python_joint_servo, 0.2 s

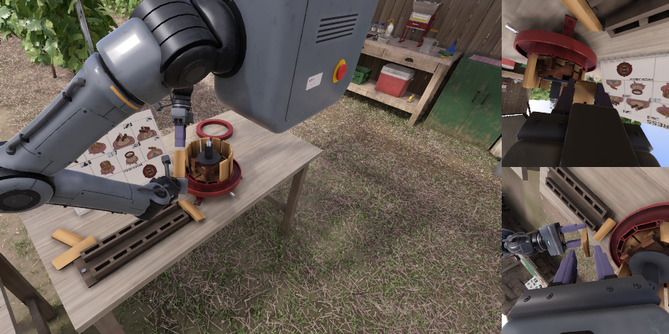R joints 70 15 -98 81 -62 17 -70, 375 50 1053, -42 42 -81, 57 -57 -59, 34. L joints 34 51 -115 107 35 -18 -136, 313 112 943, 57 -57 -59, 70 71 0, 39. Torso joints 656. Base. Camera -317 477 1610, 49 -60 -63, -73 -68 8
right.servo_j([1.221, 0.263, -1.711, 1.412, -1.075, 0.301, -1.224])
right.gripper.move(0.034)
left.servo_j([0.596, 0.894, -2.004, 1.870, 0.611, -0.311, -2.381])
left.gripper.move(0.039)
torso.move(0.656)
base.move(0.000, 0.000, 0.000)

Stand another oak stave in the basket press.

right.servo_j([1.195, 0.246, -1.725, 1.389, -1.052, 0.296, -1.245])
left.servo_j([0.597, 0.894, -2.004, 1.870, 0.610, -0.311, -2.380])
left.gripper.move(0.000)
